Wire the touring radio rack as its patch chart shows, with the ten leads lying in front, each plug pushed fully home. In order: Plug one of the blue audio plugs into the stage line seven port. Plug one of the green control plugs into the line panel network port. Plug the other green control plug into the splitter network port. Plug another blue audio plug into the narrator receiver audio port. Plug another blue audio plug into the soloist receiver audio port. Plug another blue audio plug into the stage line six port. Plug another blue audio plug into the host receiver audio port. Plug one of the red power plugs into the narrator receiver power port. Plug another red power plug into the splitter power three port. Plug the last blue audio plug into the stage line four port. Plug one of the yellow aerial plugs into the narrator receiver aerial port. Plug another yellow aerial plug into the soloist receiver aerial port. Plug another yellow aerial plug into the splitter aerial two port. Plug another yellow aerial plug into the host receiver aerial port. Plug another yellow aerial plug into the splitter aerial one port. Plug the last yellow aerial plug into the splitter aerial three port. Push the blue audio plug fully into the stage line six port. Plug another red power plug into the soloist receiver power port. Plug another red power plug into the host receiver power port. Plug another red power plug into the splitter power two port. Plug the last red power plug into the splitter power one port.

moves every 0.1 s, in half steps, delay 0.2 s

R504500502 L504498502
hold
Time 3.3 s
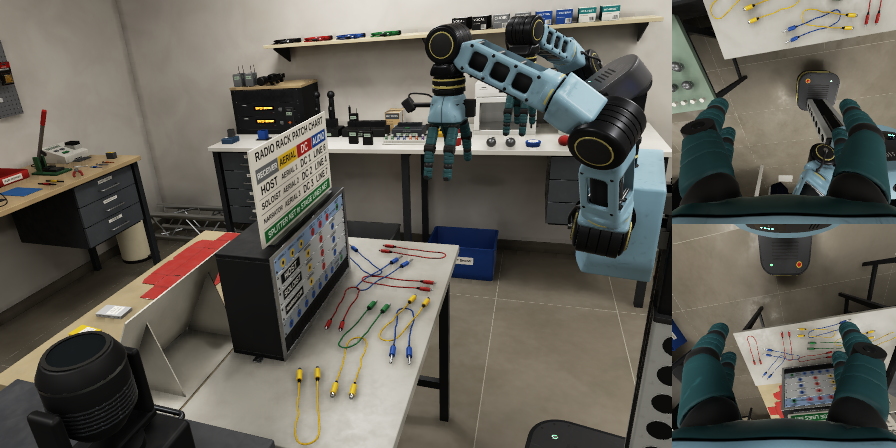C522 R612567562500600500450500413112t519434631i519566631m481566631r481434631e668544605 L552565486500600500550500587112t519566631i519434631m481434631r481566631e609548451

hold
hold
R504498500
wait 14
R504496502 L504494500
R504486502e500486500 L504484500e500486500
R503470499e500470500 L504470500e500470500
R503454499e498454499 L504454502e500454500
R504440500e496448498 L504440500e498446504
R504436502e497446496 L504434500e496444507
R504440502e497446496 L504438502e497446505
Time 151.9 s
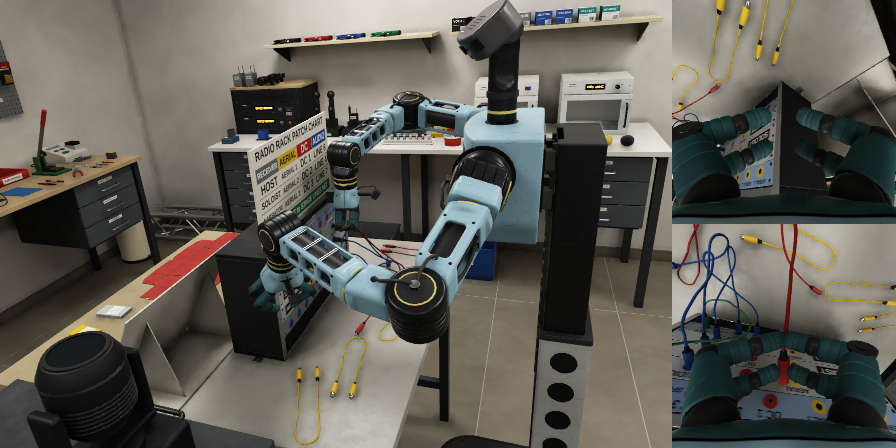C522 R502638566498600500481500402000t519494610i519507609m481510608r481489608e553565621 L462636485487592536406500465021t519518609i519481609m481481609r481519609e525599415

R487632550500524504500e498562499 Le498504504
R474618543500518504500
R470588534501510503500
R470560525
R478534515
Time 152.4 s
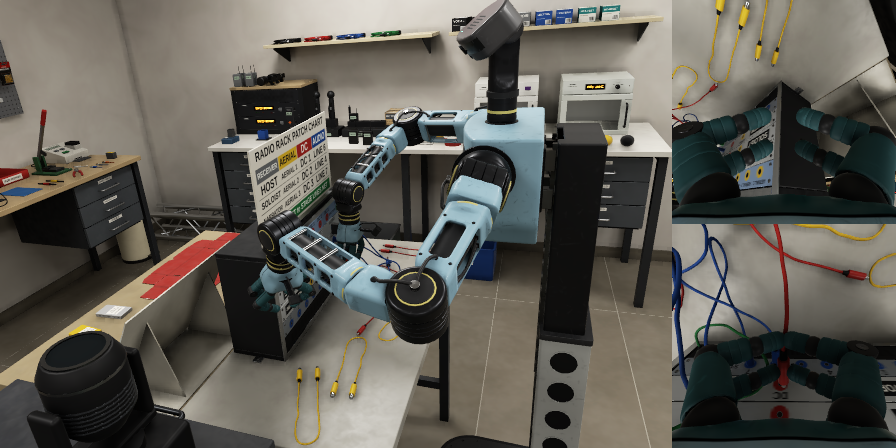C522 R499665576496600501465500406000t519494610i519507609m481510607r481489608e553577621 L461637485486592536406500465021t519518609i519481609m481481609r481519609e526599415

R484516509
R493506505
R495500504
hold
hold
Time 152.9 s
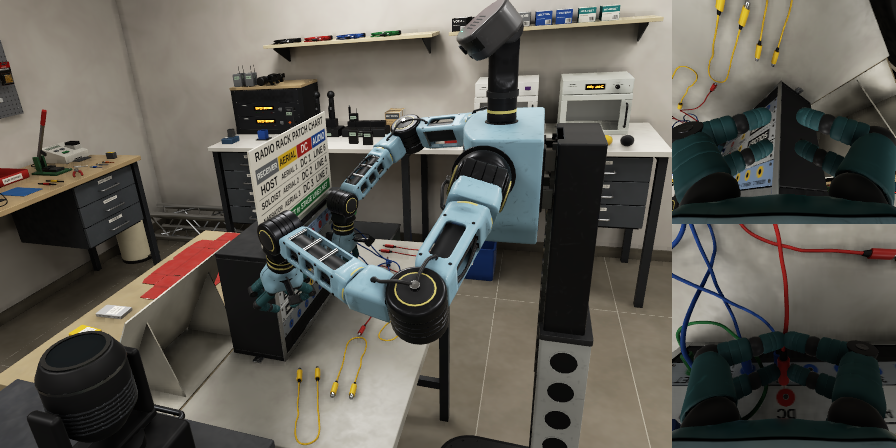C522 R495670578495600502465500406000t519494610i519507609m481510607r481489608e552581620 L461637485487592536406500465021t519518609i519481609m481481609r481519609e526599415

hold
R492496502
R485494503500502500500
R479496505
R481500506
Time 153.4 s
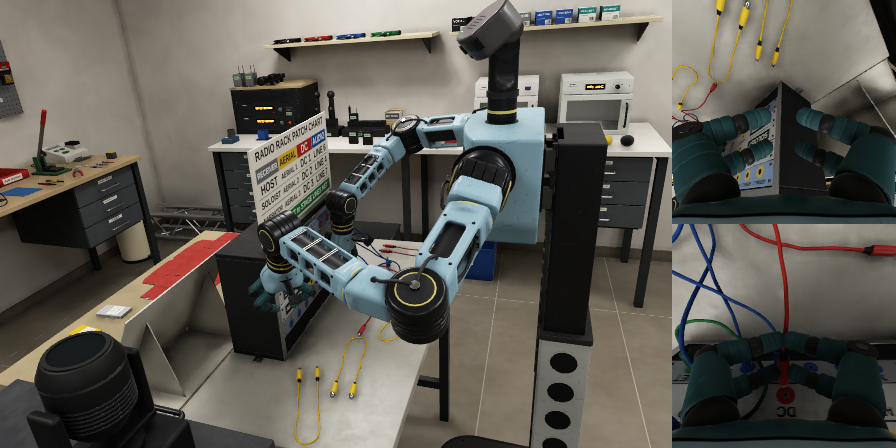C522 R493669579495600502464500407000t519494610i519507609m481510607r481489608e552581619 L462637485487592536406500465021t519518609i519481609m481481609r481519609e526599415

R485502508
R486504508
R489502508
R490502506i500493495m500496497r500505497
R487500507t500504497i500495497m500498499r500502499
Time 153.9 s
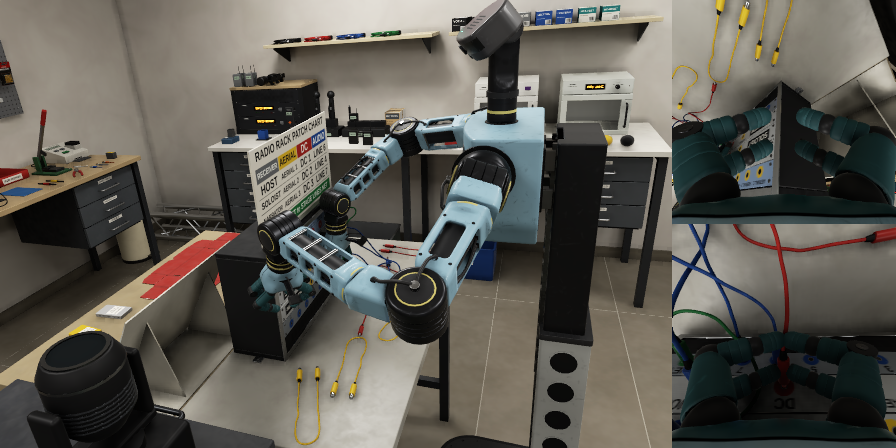C522 R490670580496600502464500407000t519494610i519507609m481510607r481489607e550582617 L462636485486592536406500465021t519518609i519481609m481481609r481519609e526599415

R485500508
R481500510
R481500510
hold
R489502508
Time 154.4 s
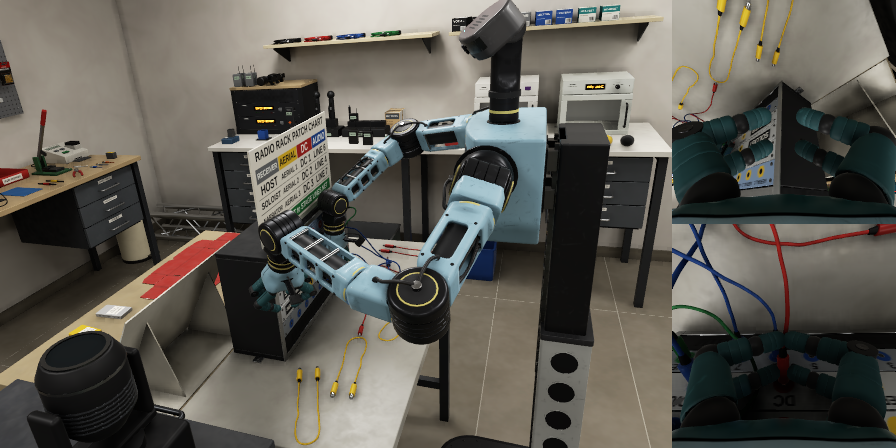C522 R488670581495600502464500407000t519494609i519507610m481510607r481489607e550583615 L462636485486592536406500465021t519518609i519481609m481481609r481519609e525599415

hold
hold
hold
hold
R498500504
R504500500
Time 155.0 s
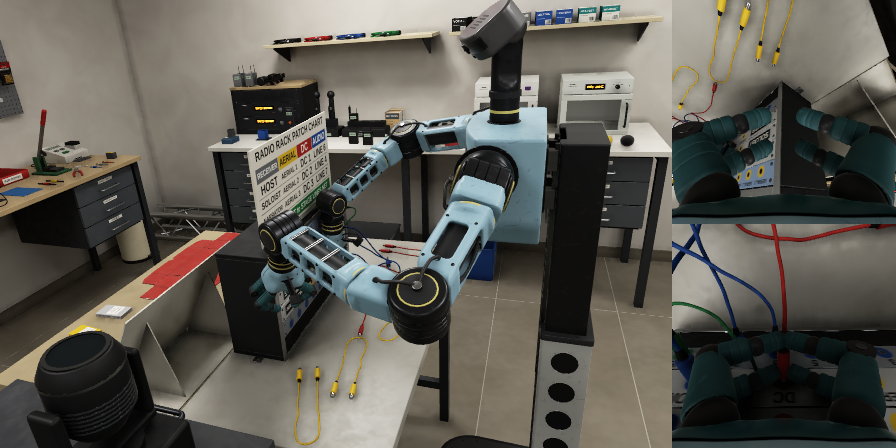C522 R487670581495600502464500407000t519495609i519506610m481510607r481489607e549583615 L462636485486592536406500465021t519518609i519481609m481481609r481519609e525600415

R505500498500502500500
R507500499
R507500499500500500500
hold
R504500500i500495496
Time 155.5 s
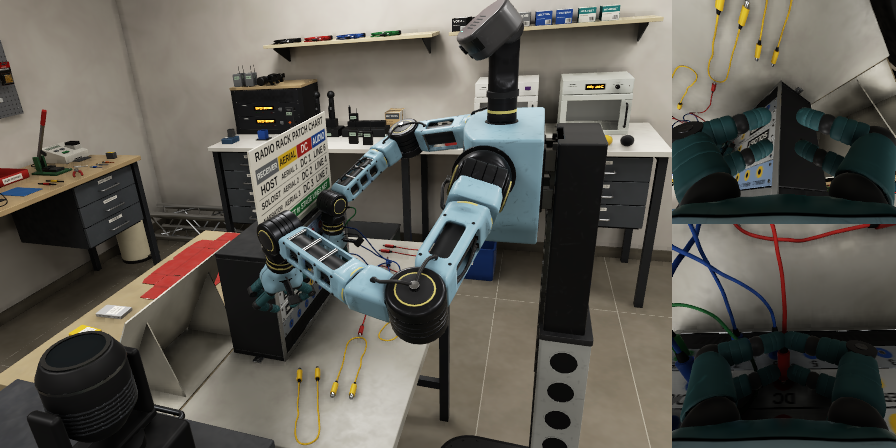C522 R488670580495600502463500407000t519495609i519506610m481510607r481489607e550583616 L461637485487592536406500465021t519518609i519481609m481481609r481519609e525599415

hold
hold
R514500496r500503499
R524500490t500504497i500494495m500497498e499492502
R533504473t500503498i500495496m500498499r500502499
R535506453499500497500
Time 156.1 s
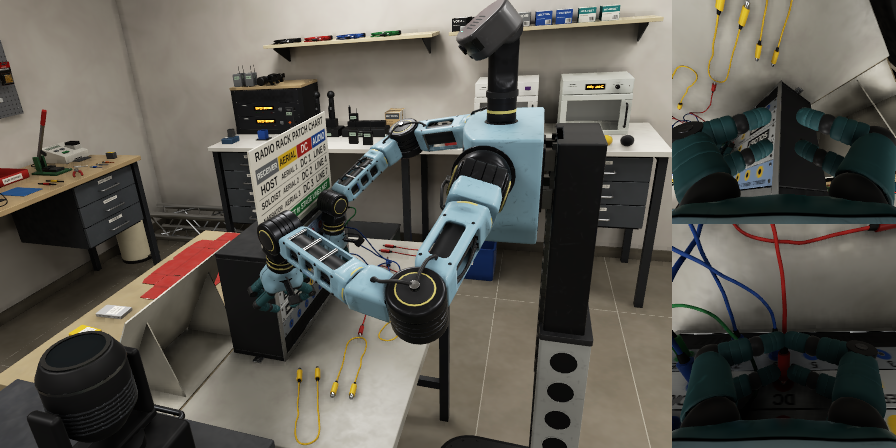C522 R489670580495600502464500407000t519495609i519506609m481510607r481489608e550582617 L461637485487592536406500465021t519518609i519481609m481481609r481519609e526599415

R538516434497500494500
R537526424497500494500
R533544431497500494500i500495496m500497498r500503498
R529562443497500494500t500504497i500494496m500496498r500504498
R525576459495500493500i500493495
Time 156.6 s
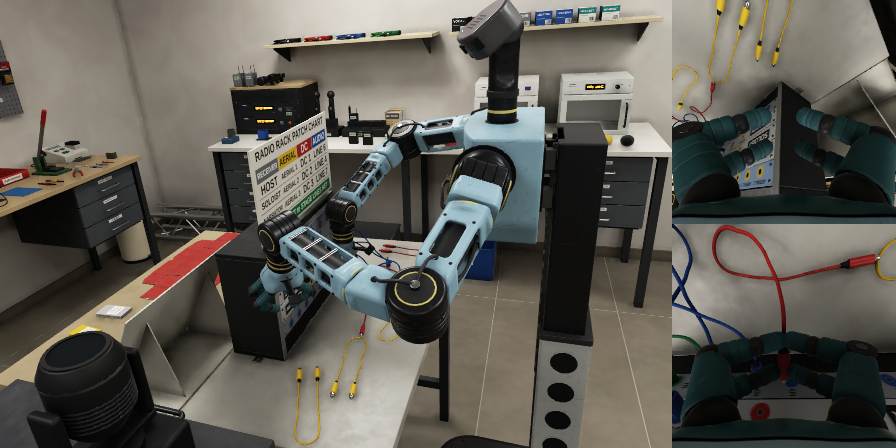C522 R496675567498600501464500407000t519495609i519506609m481511608r481489608e548584612 L461637485487592536406500465021t519518609i519481609m481481609r481519609e526599415

R522580469497500494500t500503498i500495497m500497499r500503499e492550459
R518576480497500496500m500498499r500502499e493546462
R511566488499500497500
R507552495t500501499i500498498m500499500r500501500
R505538498t500502499i500496497m500498499r500502499
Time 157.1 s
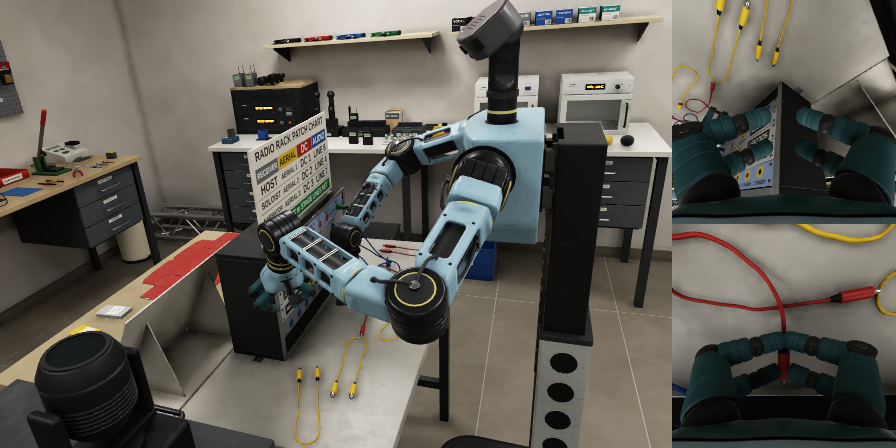C522 R500691560503600499464500407000t519495609i519506610m481510608r481489608e546595604 L461637485487592536406500465021t519518609i519481609m481481609r481519609e525599415

R504528502t500503498i500495496
R504520500i500495497m500497498r500503498
R502510501
hold
hold
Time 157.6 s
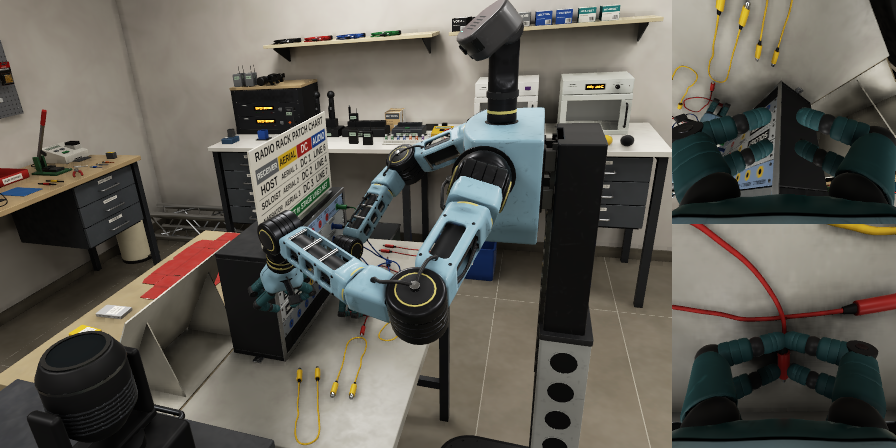C522 R500697560503600499464500407000t519495608i519507609m481510608r481489608e547599602 L462636485486592536406500465021t519518609i519481609m481481609r481519609e525599415

hold
Rt500502499i500496497m500498499r500501499
Rt500496500i500502499m500502500r500498500
Rt500490501i500508500m500505501r500495501
Rt500489501i500510500m500506501r500495502
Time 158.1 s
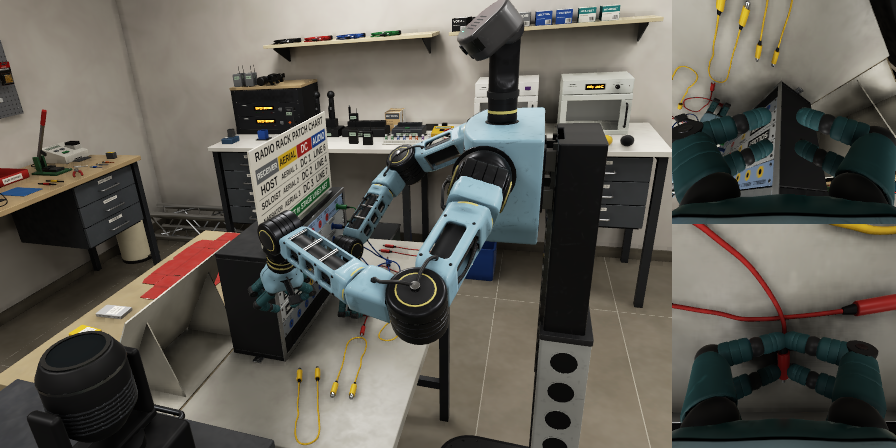C522 R500697560503600499464500407000t519494608i519507609m481511608r481488608e547599602 L462637485487592536406500465021t519518609i519481609m481481609r481519609e525599415

Rt500491500m500506501r500495501
Rt500496500r500497501
hold
hold
R504500500
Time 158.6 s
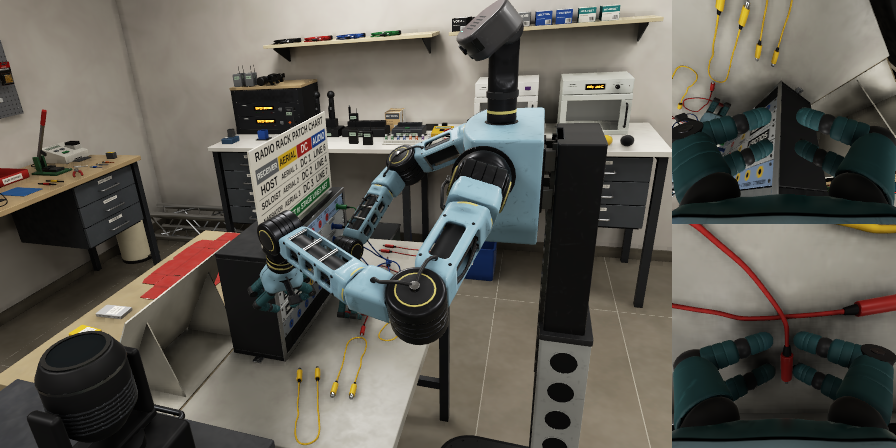C522 R500697560503600499464500407018t519483609i519517609m481517609r481483609e547599601 L461637485487592536406500465021t519518609i519481609m481481609r481519609e525599415

R510502499
R511504497
R510506499
R507508499m500500501
hold
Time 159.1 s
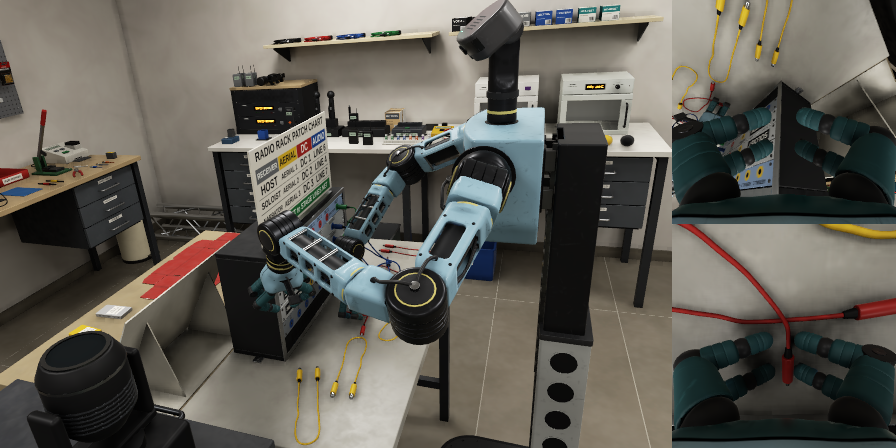C522 R501698559503600499463500407018t519483609i519517609m481517608r481483608e547599602 L461637485487592536406500465021t519518609i519481609m481481609r481519609e525599415

hold
R505502498
R505500496m500500502
R505502496r500499502
R504506497
Rm500502502
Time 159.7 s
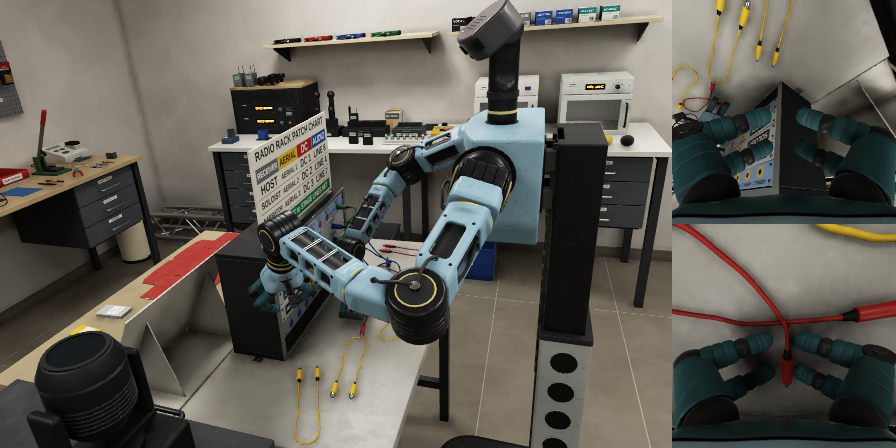C522 R501698559503600499464500407018t519483609i519517609m481516608r481483608e547599602 L461637485487592536406500465021t519518609i519481609m481481609r481519609e525599415

hold
hold
Rm500503503r500499502
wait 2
Rt500505500i500495500m500496501r500504501
hold
Rt500505500i500495500m500496501r500504501
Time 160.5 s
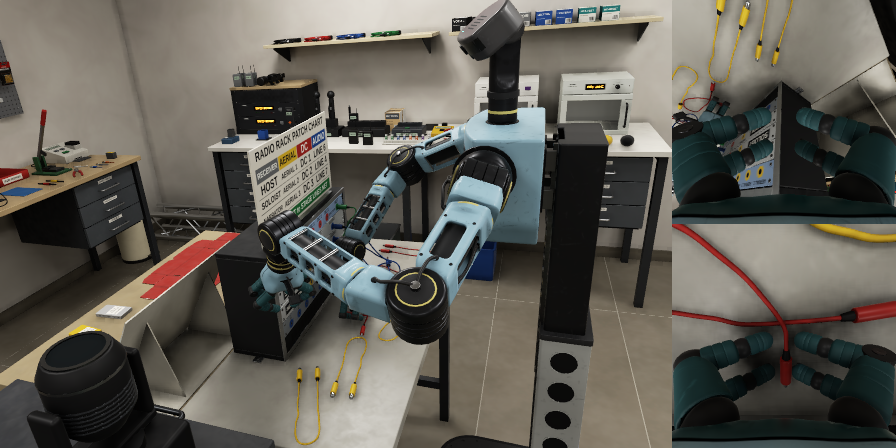C522 R501698559502600499463500407018t519483609i519517609m481516608r481483608e547599601 L462637485486592536406500465021t519518609i519481609m481481609r481519609e525599415

Rt500505500i500495500m500496501r500504501
Rt500505500i500495500m500501501r500499501
Rt500505500i500495500
Rt500505500i500495500
Rt500505500i500495500
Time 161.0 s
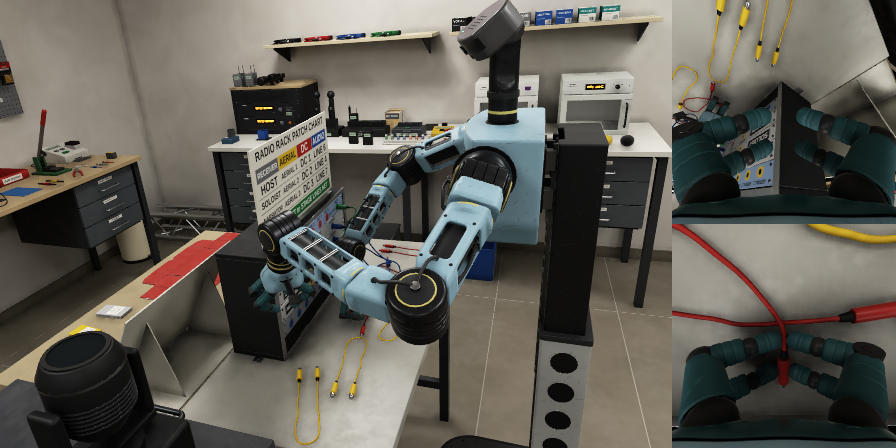C522 R501698558502600499464500407002t519491609i519509609m481512608r481487608e547599601 L462637485486592536406500465021t519518609i519481609m481481609r481519609e525600415

Rt500502498i500497498m500498499r500503499
Rt500504496i500494495m500494497r500506497
Rt500506495i500491493m500491495r500509495
Rt500506496
R504498502
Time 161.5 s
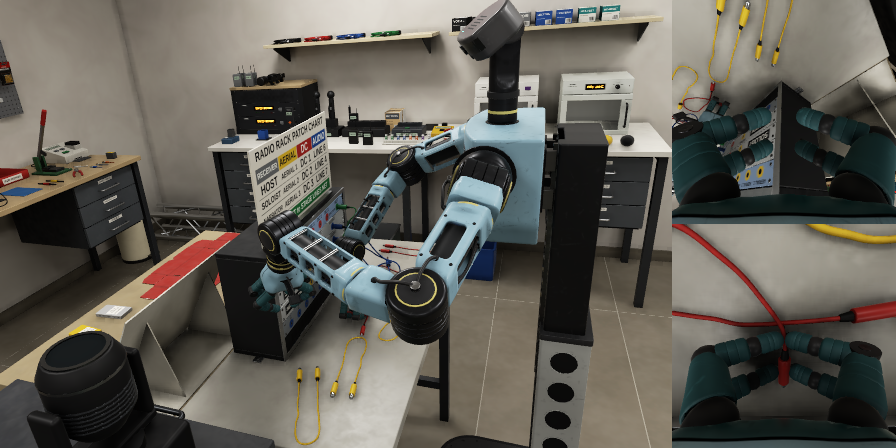C522 R501698558503600499463500407000t519492609i519508609m481512608r481488608e547599601 L462637485487592536406500465021t519518609i519481609m481481609r481519609e525600415

R504486502
R502466501
R499440502e492462519
R485416508501500503500e490446522
R463394518502500508500
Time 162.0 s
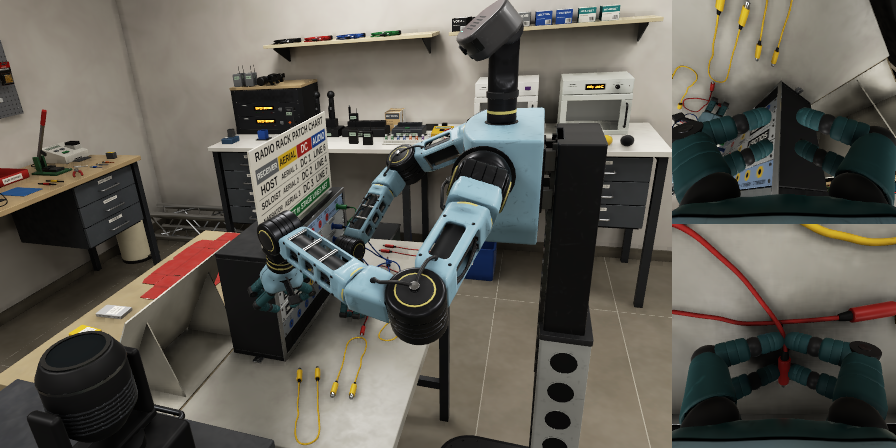C522 R501695559503600499464500407000t519493609i519508609m481511608r481488608e546596603 L461637485487592536406500465021t519518609i519481609m481481609r481519609e525599415

R450390530503500511500
R448400542503500511500
R464426553502500508500
R486452568502500505500
R505476571
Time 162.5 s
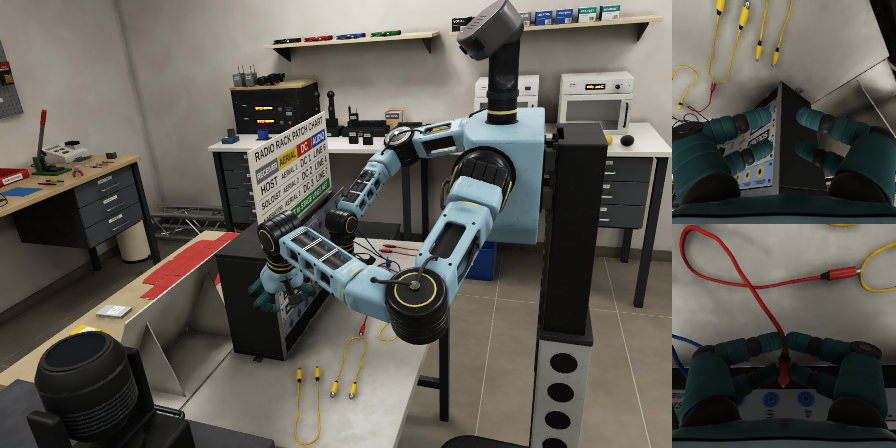C522 R493674564497600501464500407000t519493609i519508609m481511608r481488608e546584610 L461637485487592536406500465021t519518609i519481609m481481609r481519609e525599415

R517490566502500501500
R518498551e519488528
R514500533
R510500519
R506500510
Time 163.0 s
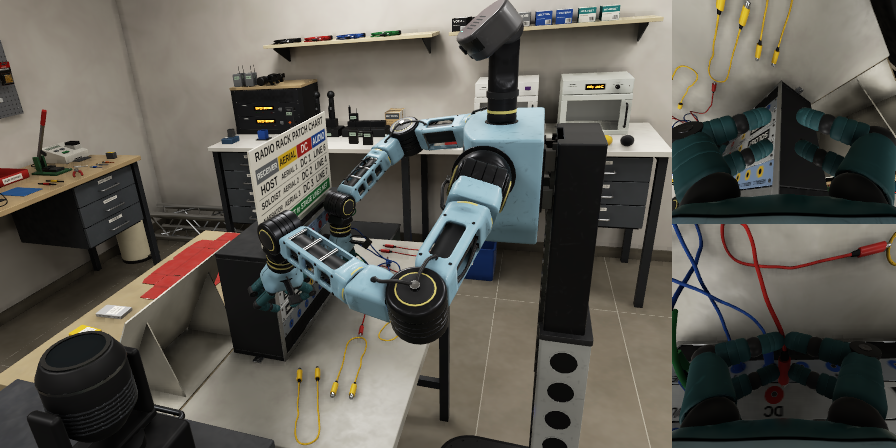C522 R493670577495600502464500407000t519493609i519508609m481511608r481488608e551581618 L462636485487592536406500465021t519518609i519481609m481481609r481519609e526599415

hold
hold
hold
R504498502
hold
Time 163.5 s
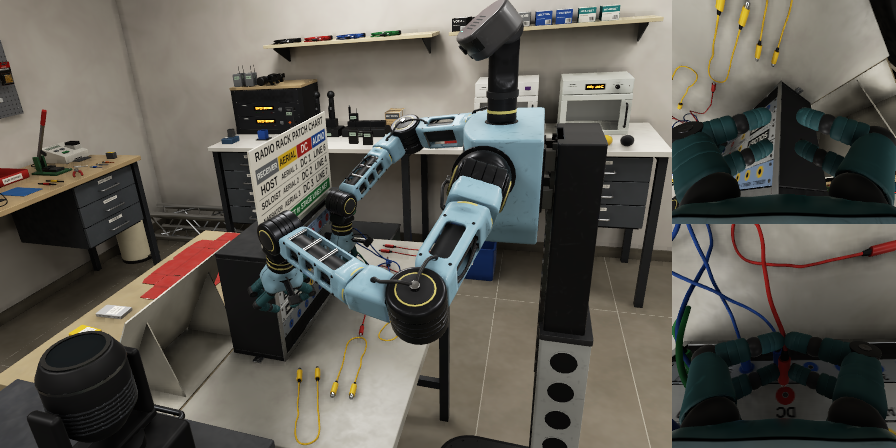C522 R494670578495600502464500407000t519493609i519508609m481511608r481488608e552581619 L461637485487592536406500465021t519518609i519481609m481481609r481519609e525599415

hold
R496496503500494500500
R490494506498490499500
R486494508
R486498508
R486502508500498500500
R487504507
